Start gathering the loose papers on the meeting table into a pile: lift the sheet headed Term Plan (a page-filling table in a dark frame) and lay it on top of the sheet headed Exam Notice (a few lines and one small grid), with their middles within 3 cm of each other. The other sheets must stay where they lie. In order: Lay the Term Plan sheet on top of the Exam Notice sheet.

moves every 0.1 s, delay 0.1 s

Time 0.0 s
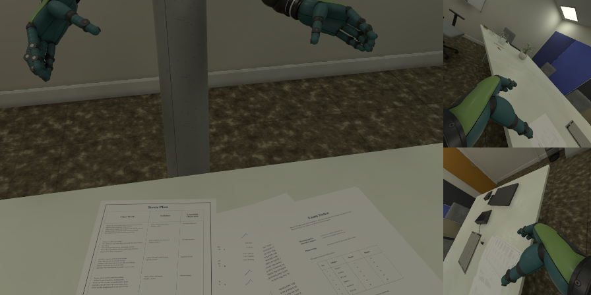C536 R433581435558533426420542456096t515488623i521606624m504606625r487607622l472604602e392603545 L562590467510528404401500489096t515512623i521394624m504394625r487393622l472396602e557587589

hold
Lm500502500
Li498500500m500519499r500511501l500502501
Li496500500m500544485r500542494l502524507
Li495500500m502555462r502564467l506554496
Lm502542456r503552448l507561468
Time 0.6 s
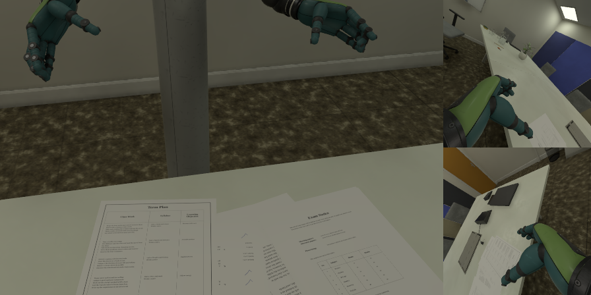C536 R433581435558533426420542456096t515488623i521606624m504606625r487607622l472604602e392603545 L562590467510528404401500489081t515512623i517394624m504438610r488436614l474422609e557587589

Li498500500m502518468r502524456l504538454
Ll502512463
Lm500501494r500500495l500500483
Lm500500496r500499495l501500494
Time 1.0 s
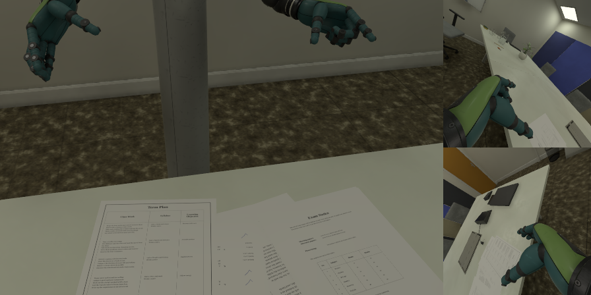C536 R433581435558533426420542456096t515488623i521606624m504606625r487607622l472604602e392603545 L562590467510528404401500489072t515512623i516395624m506456578r490460570l479461562e557587589

L499500499r500499496
L497498496498501500500
L493494491495503499500
L488491486492506498500e499505493
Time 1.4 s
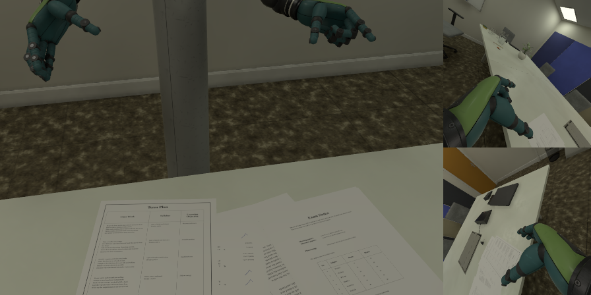C536 R433581435558533426420542456096t515488623i521606624m504606625r487607622l472604602e392603545 L560588465508524403400500491072t515512623i516395624m506456575r490460567l479461559e557588588

L483488480489509498500e497507490
L476484476486512498500e496510486
L468481472484515497500e496512482
L460480471484518496500e495513479
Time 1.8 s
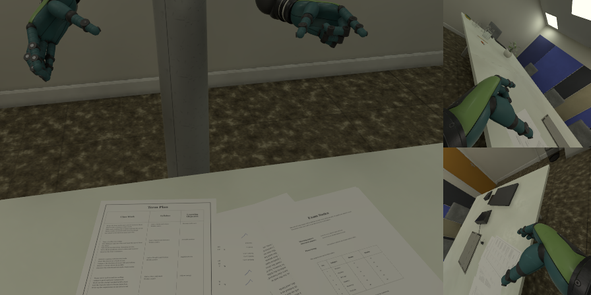C536 R433581435558533426420542456096t515488623i521606624m504606625r487607622l472604602e392603545 L550581454492505400400504508072t515512623i516395624m506456575r490460567l479461559e555592582

L452479470483521496500e495514476
L443480471484524495500e494514473
L434483473486528494500e494514470
L426488476488531493500e494513467
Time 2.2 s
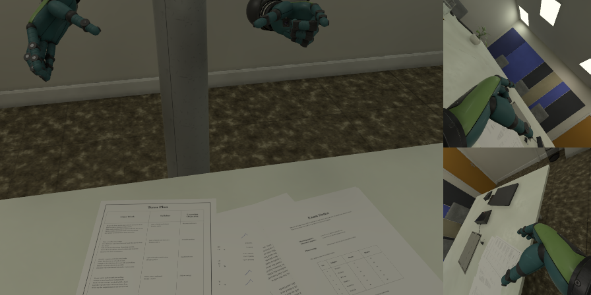C536 R433581435558533426420542456096t515488623i521606624m504606625r487607622l472604602e392603545 L528572443463486408407515535072t515512623i516394624m506456575r490460567l479461559e553597573

L422495480491533491500e494511465
L418503484496534488500e494510462
L418513488501534486500e493508461
L422523490505532483500
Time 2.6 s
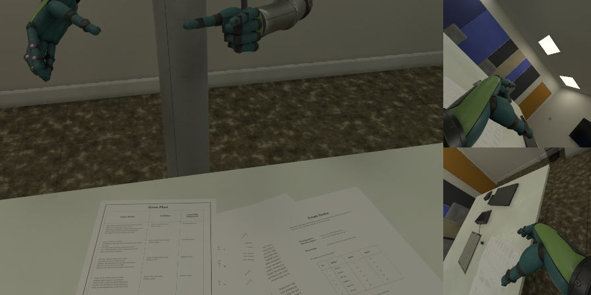C536 R433581435558533426420542456096t515488623i521606624m504606625r487607622l472604602e392603545 L493571435423486438437531571072t515512623i516394624m506456575r490460567l479461559e550602558

L429534491509529480500e492504458
L438541492513525478500e494502457
L451548490516520476500e492500458
L464551487518514474500e491498459
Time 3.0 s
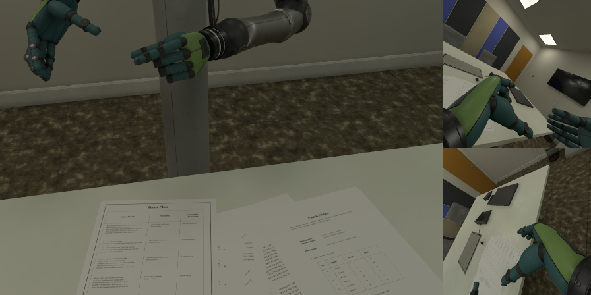C536 R433581435558533426420542456096t515488623i521606624m504606625r487607622l472604602e392603545 L460590431405523478484528595072t515512623i516394624m506456575r490460567l479461559e546604536

L477550485519508473500e491496460
L490547482518503473500e492494462
L502542480516498473500e492493465
L511536478514494474500e492492468
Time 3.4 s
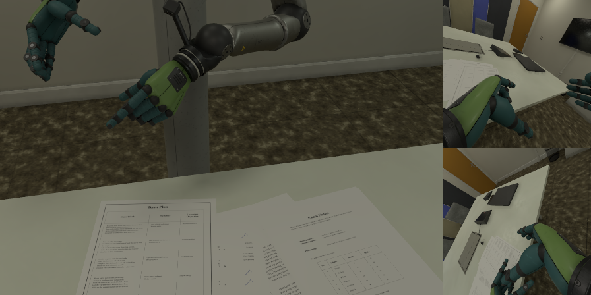C536 R433581435558533426420542456096t515488623i521606624m504606625r487607622l472604602e392603545 L455612425420560495497505600072t515512623i516394624m506456575r490460567l479461559e543602519

L516528478512490477500e493491470
L520521478509488479500e494491473
L522515480507488481500e495491477
L521509482505489484500e495492481
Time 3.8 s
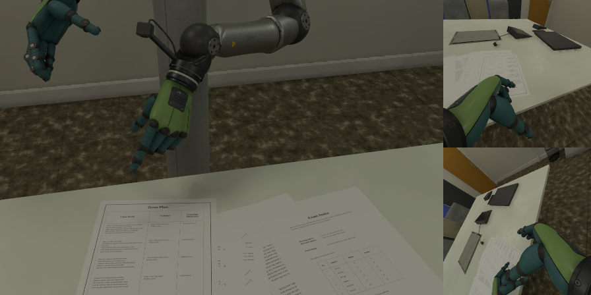C536 R433581435558533426420542456096t515488623i521606624m504606625r487607622l472604602e392603545 L465623415444582495480493598072t515512623i516394624m506456575r490460567l479461559e540598508

L518505486503490488500e496493485
L515502489502491491500e497495488
L511501493501494493500
L506500496
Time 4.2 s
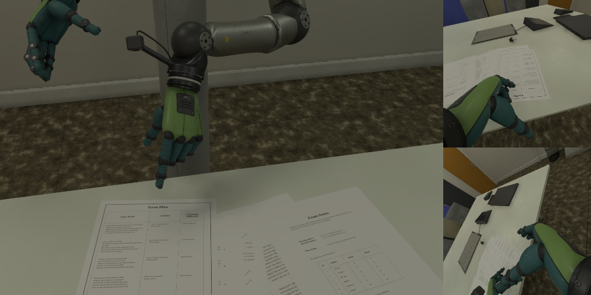C536 R433581435558533426420542456096t515488623i521606624m504606625r487607622l472604602e392603545 L472625410457590492467493594072t515512623i516394624m506456575r490460567l479461559e539596503

L502501499500499499500
hold
L499500500
hold
R498500501 L499504502
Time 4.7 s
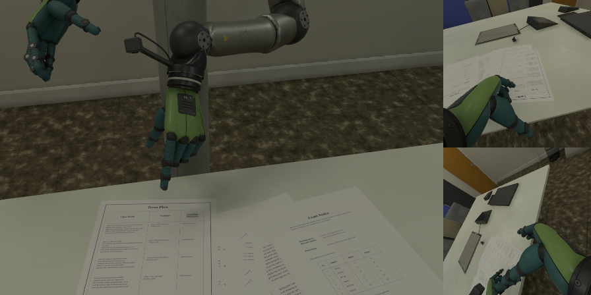C536 R433581435558533426420542456096t515488623i521606624m504606625r487607622l472604602e392603545 L472625410458590491466493594072t515512623i516394624m506456575r490460567l479461559e539596503

R491500504 L497515509500501500500
R483500508 L496525514500502500500
R476500511 L498525510
R473500513e476494519 L499521503
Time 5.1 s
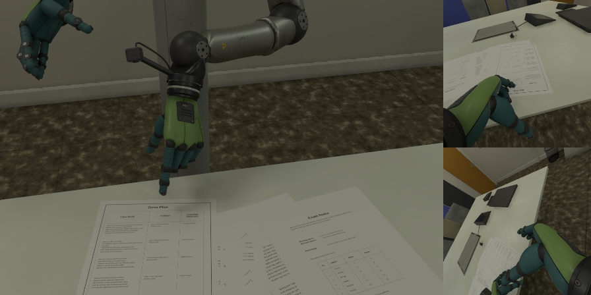C536 R426581438558533426420542456096t515488623i521606624m504606625r487607622l472604602e387602549 L471633414458590492468493594072t515512623i516394624m506456575r490460567l479461559e539598507

R471500513e473492520 L500516500
R472500513 L500511500
R476500511 L500508500
R483500508 L500506500
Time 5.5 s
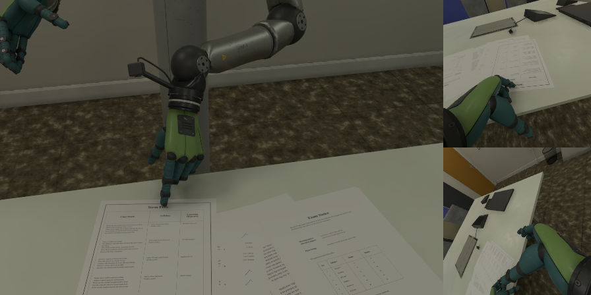C536 R414581443558533426420542456096t515488623i521606624m504606625r487607622l472604602e377599558 L471638414458590492468494594072t515512623i516394624m506456575r490460567l479461559e538598508

hold
R498500500
Li499501500
Li498501500
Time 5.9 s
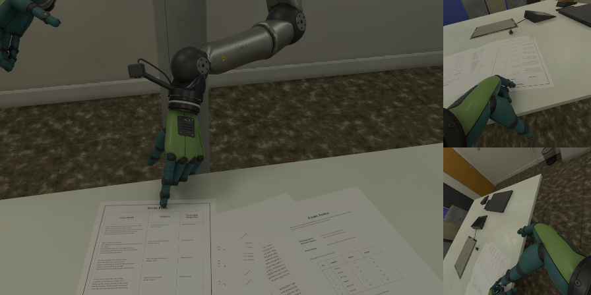C536 R412581444558533426420542456096t515488623i521606624m504606625r487607622l472604602e375598559 L471638414458590491468495595072t515512623i516394624m506456575r490460567l479461559e538598508

L500504503501500499500
L499505509499499497500
L498507517496499495500
L496509525492498493500i498504501e500509523
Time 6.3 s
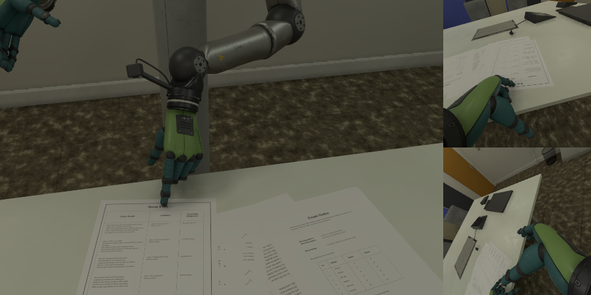C536 R412581444558533426420542456096t515488623i521606624m504606625r487607622l472604602e375598559 L471639417462591487467500594074t515512623i516391623m506456575r490460567l479461559e538600511

L495511528489497492500e499510528
L495512525487497492500i498506502e498509527
L496510519487498491500i498507502e501505517
L498503510487499491500e503501506
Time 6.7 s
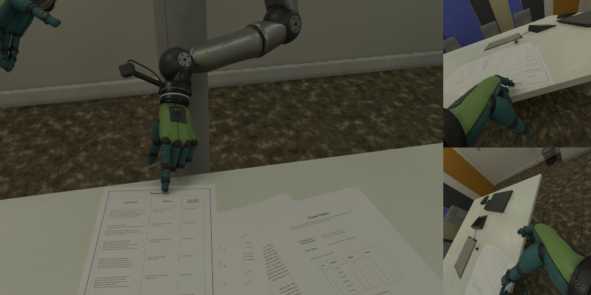C536 R412581444558533426420542456096t515488623i521606624m504606625r487607622l472604602e375598559 L469643425472591470465519592074t515512623i515390622m506456575r490460567l479461559e537603520

L500498503488499493500i499507502e502500502
L500497501493499496500i500502501
Li501498500
Li501497499
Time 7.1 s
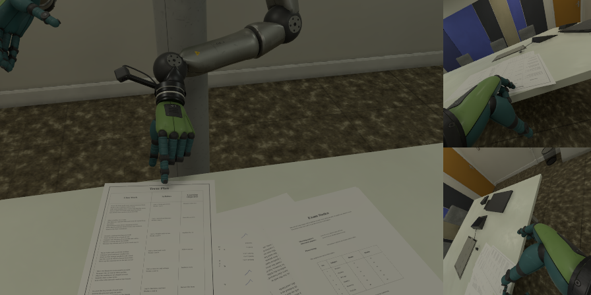C536 R412581444558533426420542456096t515488623i521606624m504606625r487607622l472604602e375598559 L469642427481589458466534588071t515512623i514397624m506456575r490460567l479461559e538603522

hold
L499499496499500500500
L497500484497500498500
L495502474495500497500
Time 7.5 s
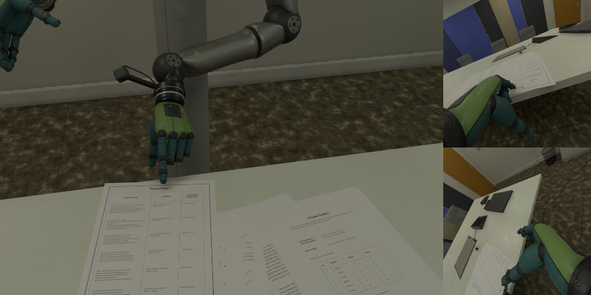C536 R412581444558533426420542456096t515488623i521606624m504606625r487607622l472604602e375598559 L469642424482588456467536587070t515512623i515399625m506456575r490460567l479461559e536603520

L495504471495500497500
L495506475496499497500
L498510486
L499511499500499499500
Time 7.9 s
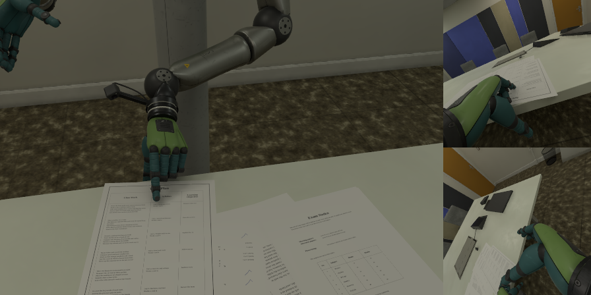C536 R412581444558533426420542456096t515488623i521606624m504606625r487607622l472604602e375598559 L467645414486586452468542585070t515512623i515399625m506456575r490460567l479461559e530602514

L498507510500499499500
L496505519501498498500i500497499e499503509
L493503529502497499500e498505515
L492502533501497499500e497506519
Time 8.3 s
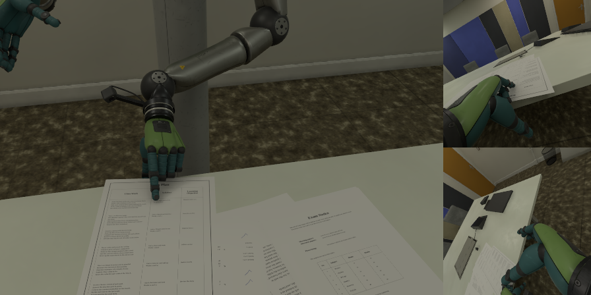C536 R412581444558533426420542456096t515488623i521606624m504606625r487607622l472604602e375598559 L465646421489587451466543584073t515512623i516393623m506456575r490460567l479461559e529603518

L493502530501497499500
L495500521501498499500i499502501
L497494511502499499500
L499490504i499502501
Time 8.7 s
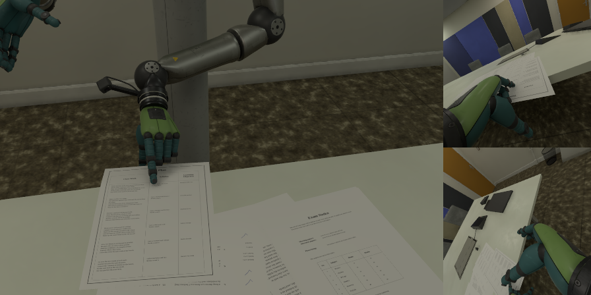C536 R412581444558533426420542456096t515488623i521606624m504606625r487607622l472604602e375598559 L463645430492587452464542583072t515512623i515394624m506456575r490460567l479461559e528605523

L500492500i500501500
L500497500
hold
Li500496499
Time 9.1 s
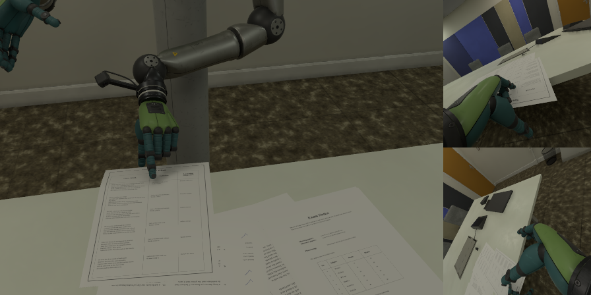C536 R412581444558533426420542456096t515488623i521606624m504606625r487607622l472604602e375598559 L463643430492588453464542583070t515512623i515399625m506456575r490460567l479461559e528605524

hold
hold
hold
L502500499495503498500t500496501i500505501
L504500498490506497500t500490501i500511501
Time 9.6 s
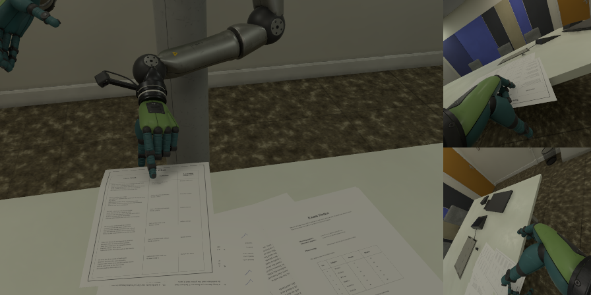C536 R412581444558533426420542456096t515488623i521606624m504606625r487607622l472604602e375598559 L463643430492587452465543583071t515512623i515396624m506456575r490460567l479461559e529605524

L506500496488508497500t500489501i500512501
L506500494488509498500t500487500i500508499
L507501493488509497500t500488500i500509499
L507502493488508497500t500487500i500511500
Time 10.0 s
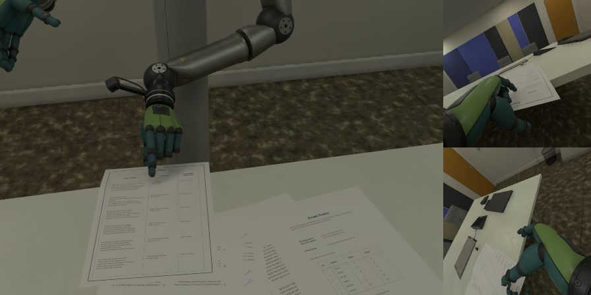C536 R412581444558533426420542456096t515488623i521606624m504606625r487607622l472604602e375598559 L465643428490579440475556579053t515500624i515409626m506456575r490460567l479461559e535604523

L506501494488508497500t500487500i500513500
L505501496488509497500t500488500i500513500
L504500498488509498500t500490500i500512500
L502499499489508498500t500491500i500512500
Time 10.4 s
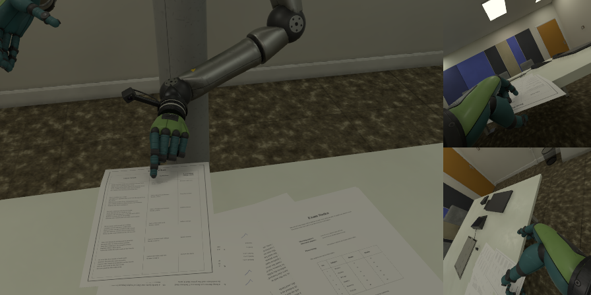C536 R412581444558533426420542456096t515488623i521606624m504606625r487607622l472604602e375598559 L468643425484567427490572568027t515483624i515425625m506456575r490460567l479461559e542602520

L502498499493505499500t500492500i500511500
L500496500t500491500i500505500
L500497500500500500500t500499500
L500498500t500496499i501506499m500500498r500500498l500499499
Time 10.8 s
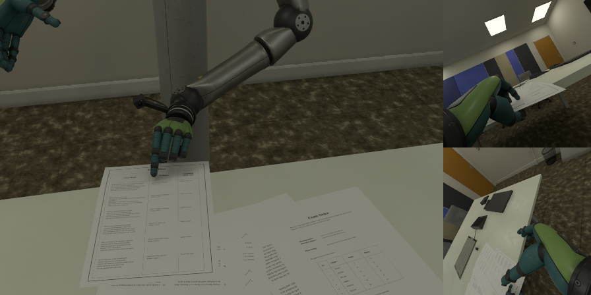C536 R412581444558533426420542456096t515488623i521606624m504606625r487607622l472604602e375598559 L468642424480560423494578562013t515474624i515436626m506456574r490460567l479461559e544601519

Lt500499500i500502500m500501500r500500499l500499500
L500499500t500499500m500501500
Lt500495499i500504499m500500499r500500499l500500499
Lt500497500i500499500m500499500r500500501l500501501
